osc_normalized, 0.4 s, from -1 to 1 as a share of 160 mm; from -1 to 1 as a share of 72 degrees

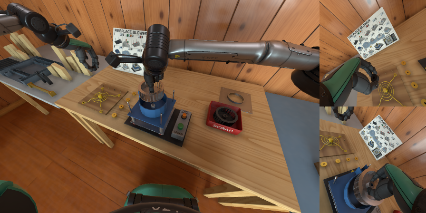R 481 67 198, 0 0 -100, 98 22 0, 8, tips 15 30 125, 15 61 126, 7 45 63, -10 42 57, -22 42 52. L 586 352 230, 2 1 -100, -99 11 -2, 16, tips 16 -30 124, 24 -62 126, 6 -62 125, -10 -43 56, -22 -42 51. Base. Head 4 41. Camera 143 6 481, 65 5 -75, 7 -100 -1

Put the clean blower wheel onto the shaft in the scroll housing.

[-0.004, -0.004, -0.068, 0.000, 0.000, 0.000, 1.00, 0.000, 0.000, 0.000, 0.000, 0.000, 0.000, 0.000, 0.000, 0.000, 0.000, 0.000, 0.000, 0.000, 0.000, 0.000, 0.000, 0.000, 0.000, 0.000, 0.000, 0.000, 0.97, 0.000, 0.000, 0.000, 0.000, 0.000, 0.000, 0.000, 0.000, 0.000, 0.000, 0.000, 0.000, 0.000, 0.000, 0.000, 0.000, 0.000, 0.000, 0.000, 0.000]
